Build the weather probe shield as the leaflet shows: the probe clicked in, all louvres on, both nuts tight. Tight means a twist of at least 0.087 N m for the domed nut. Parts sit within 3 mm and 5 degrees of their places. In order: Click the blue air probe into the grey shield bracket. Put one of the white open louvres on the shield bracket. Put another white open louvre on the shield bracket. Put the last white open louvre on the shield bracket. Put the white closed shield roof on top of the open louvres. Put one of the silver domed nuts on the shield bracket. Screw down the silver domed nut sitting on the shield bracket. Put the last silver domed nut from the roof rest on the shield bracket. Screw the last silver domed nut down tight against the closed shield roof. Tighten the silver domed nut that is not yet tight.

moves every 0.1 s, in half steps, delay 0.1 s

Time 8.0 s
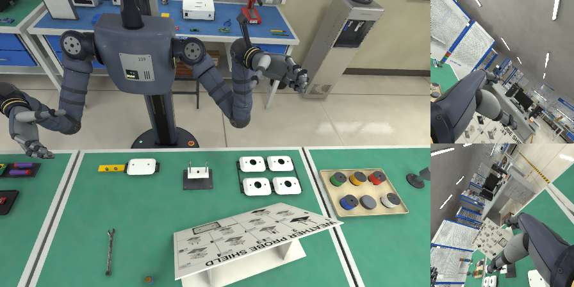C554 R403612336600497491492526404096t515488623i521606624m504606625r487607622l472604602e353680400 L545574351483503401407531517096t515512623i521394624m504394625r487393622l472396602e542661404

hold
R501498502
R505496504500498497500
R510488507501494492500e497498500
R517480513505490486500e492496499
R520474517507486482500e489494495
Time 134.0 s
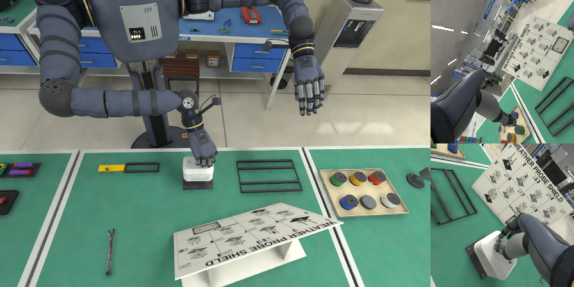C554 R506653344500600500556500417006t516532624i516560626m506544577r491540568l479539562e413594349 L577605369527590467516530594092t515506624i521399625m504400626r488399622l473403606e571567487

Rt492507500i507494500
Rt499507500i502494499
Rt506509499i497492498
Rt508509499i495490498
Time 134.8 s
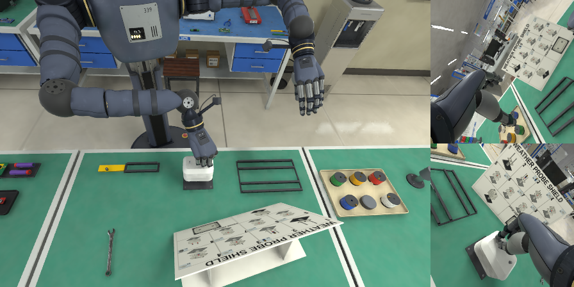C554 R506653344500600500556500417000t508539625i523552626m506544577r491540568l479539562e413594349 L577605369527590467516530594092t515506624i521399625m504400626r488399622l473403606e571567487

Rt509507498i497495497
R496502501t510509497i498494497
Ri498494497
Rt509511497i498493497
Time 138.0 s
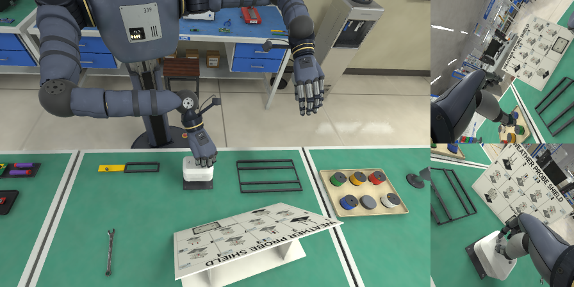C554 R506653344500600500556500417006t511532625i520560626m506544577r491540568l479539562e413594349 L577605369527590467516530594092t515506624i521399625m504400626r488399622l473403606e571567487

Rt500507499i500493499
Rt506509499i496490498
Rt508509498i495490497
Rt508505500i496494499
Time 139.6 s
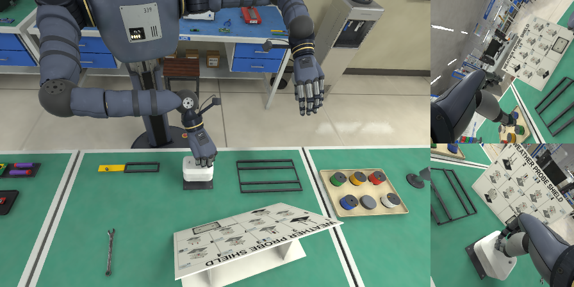C554 R506653344500600500556500417002t517535625i516558626m506544577r491540568l479539562e413594349 L577605369527590467516530594092t515506624i521399625m504400626r488399622l473403606e571567487

Rt491500500i507500500
Rt489504500i510497500
Rt491506500i509495500
Rt497507500i503494500
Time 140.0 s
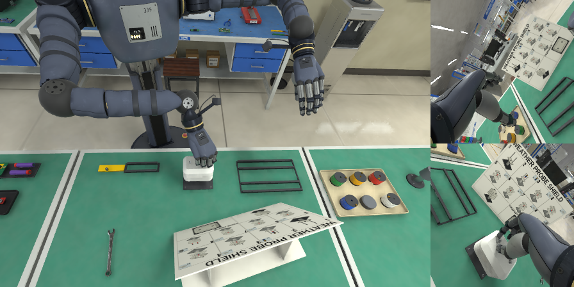C554 R506653344500600500556500417004t509533624i523559626m506544577r491540568l479539562e413594349 L577605369527590467516530594092t515506624i521399625m504400626r488399622l473403606e571567487

Rt504508499i497491498
Rt508510499i494489497
Rt509505499i496493498
Ri497494498
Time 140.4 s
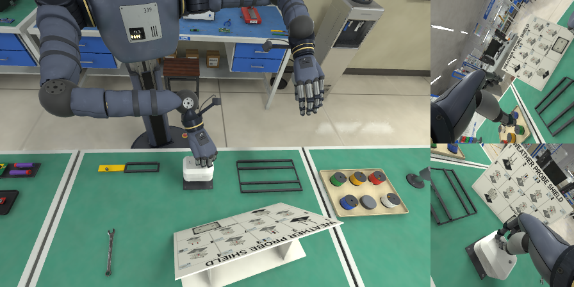C554 R506653344500600500556500417000t507541624i524553626m506544577r491540568l479539562e413594349 L577605369527590467516530594092t515506624i521399625m504400626r488399622l473403606e571567487

hold
hold
Rt507506498i498493497
Ri497493497
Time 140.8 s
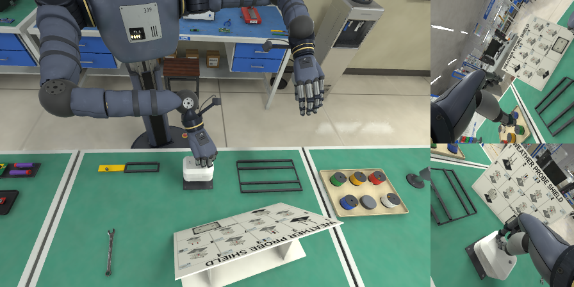C554 R506653344500600500556500417000t509539625i523554626m506544577r491540568l479539562e413594349 L577605369527590467516530594092t515506624i521399625m504400626r488399622l473403606e571567487

Rt507507498
Rt507507498
R498500501t507508498
Rt501499500i499500500
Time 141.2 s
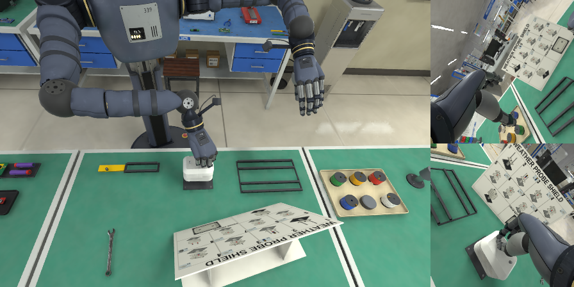C554 R506653344500600500556500417000t511538624i520555626m506544577r491540568l479539562e413594349 L577605369527590467516530594092t515506624i521399625m504400626r488399622l473403606e571567487

Rt499497500i501503500
Rt499496500i502504500
Rt498497500i503502499
Rt496500500i504500500
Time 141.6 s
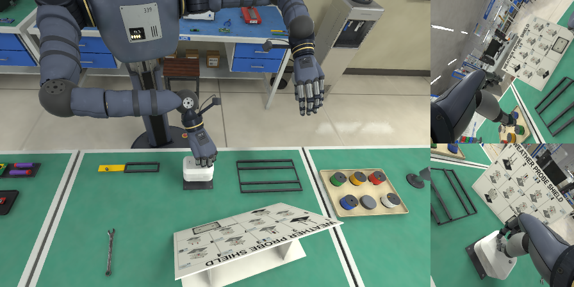C554 R506653344500600500556500417002t511535625i521558626m506544577r491540568l479539562e413594349 L577605369527590467516530594092t515506624i521399625m504400626r488399622l473403606e571567487

Rt494502500i504498500
Rt495504500i504497500
Rt498505500i501496500
Rt503507500i498494499
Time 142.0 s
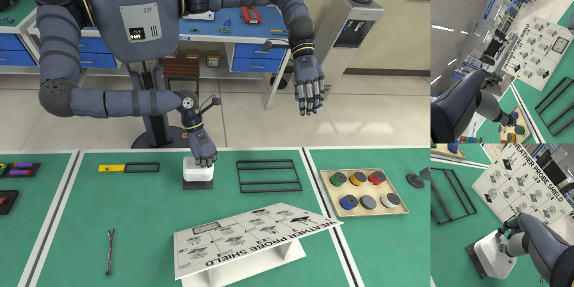C554 R506653344500600500556500417000t505535625i526557626m506544577r491540568l479539562e413594349 L577605369527590467516530594092t515506624i521399625m504400626r488399622l473403606e571567487

Rt508509499i496491498
Rt509509498i496490497
Rt508504499i496493498
Rt508504499
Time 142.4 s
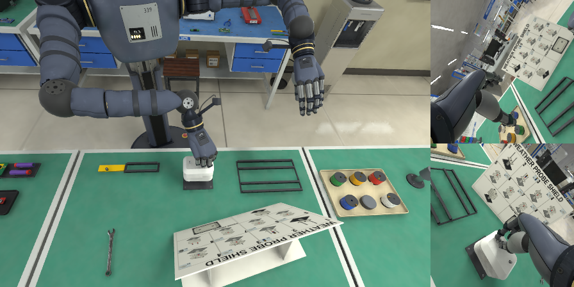C554 R506653344500600500555500417000t507541625i525554626m506544577r491540568l479539562e413594349 L577605369527590467516530594092t515506624i521399625m504400626r488399622l473403606e571567487

hold
Ri498493497
hold
hold
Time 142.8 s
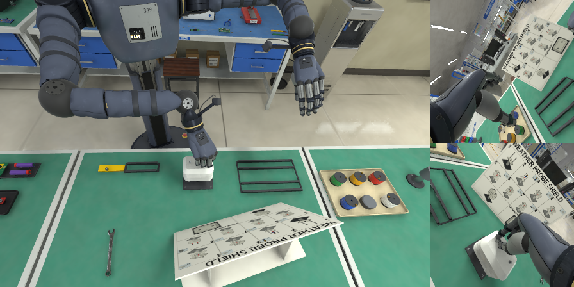C554 R506653344500600500555500417000t508539625i522555627m506544577r491540568l479539562e413594349 L577605369527590467516530594092t515506624i521399625m504400626r488399622l473403606e571567487

hold
hold
hold
Rt504506499i500493498
Rt499501500i503498499
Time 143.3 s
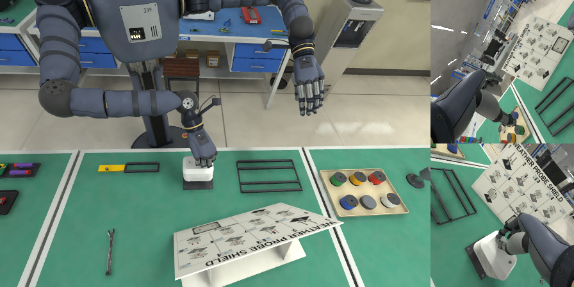C554 R506653344500600500555500417000t508539625i522555626m506544577r491540568l479539562e413594349 L577605369527590467516530594092t515506624i521399625m504400626r488399622l473403606e571567487

Rt496497500i504501499
Rt497496500i502502499
Rt501494500i498504500
Rt506494500i494505500
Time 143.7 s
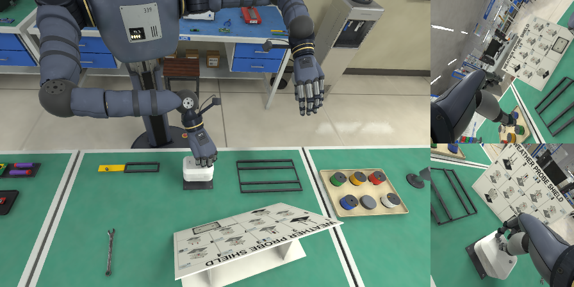C554 R506653344500600500556500417000t505537625i526556626m506544577r491540568l479539562e413594349 L577605369527590467516530594092t515506624i521399625m504400626r488399622l473403606e571567487

Rt509495500i492504500
Rt499501500i501500500
Rt501500500i499500500m500500498r500500499
Rt503500500i496501500m500499497r499500498l500500498
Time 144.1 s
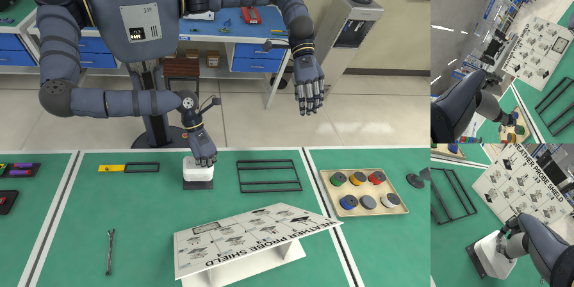C554 R506653344500600500556500417005t510533625i521560626m506544577r491540568l479539562e413594349 L577605369527590467516530594092t515506624i521399625m504400626r488399622l473403606e571567487

Rt506498500
R500492500t503495500i497505500r500500499
R496474501i499504500e499482496
R481464501e483476490
